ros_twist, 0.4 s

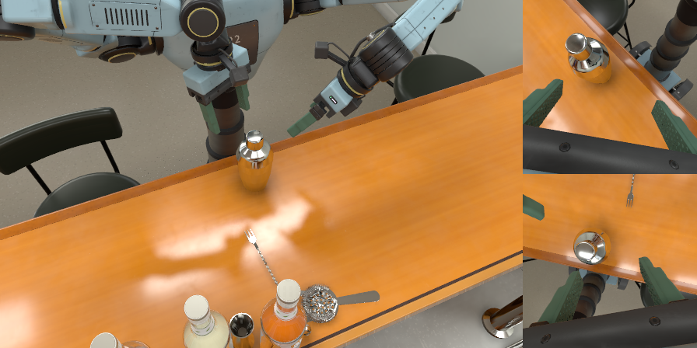R 337 -84 1256, 16 10 -98, 42 -91 -2, 70. L 355 76 1203, -26 -52 -81, -60 75 -29, 110. Camera 863 -238 1841, -53 22 -82, 38 93 1

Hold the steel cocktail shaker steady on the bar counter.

right_twist: {linear: {x: -0.019, y: 0.096, z: -0.051}, angular: {x: 0.03, y: -0.16, z: 0.32}}
right_gripper: {position: 0.070}
left_twist: {linear: {x: 0.039, y: -0.075, z: -0.194}, angular: {x: -0.62, y: 1.13, z: 0.66}}
left_gripper: {position: 0.110}
